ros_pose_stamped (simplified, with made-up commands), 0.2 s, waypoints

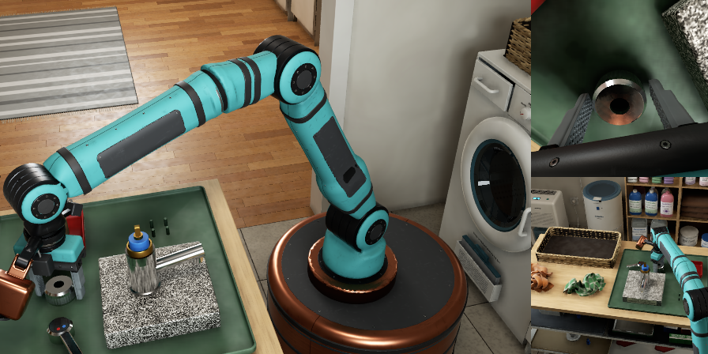R 879 72 871, 0 0 -100, -76 64 0, 68. Camera 1025 987 1712, -46 -69 -57, -83 55 1
pose: {position: {x: 0.8787, y: 0.0717, z: 0.8709}, orientation: {x: 0.422, y: -0.907, z: -0.001, w: 0.002}}
gripper: {position: 0.0678}

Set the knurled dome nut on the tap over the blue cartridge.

pose: {position: {x: 0.8788, y: 0.0717, z: 0.8707}, orientation: {x: 0.420, y: -0.907, z: -0.001, w: 0.000}}
gripper: {position: 0.0278}
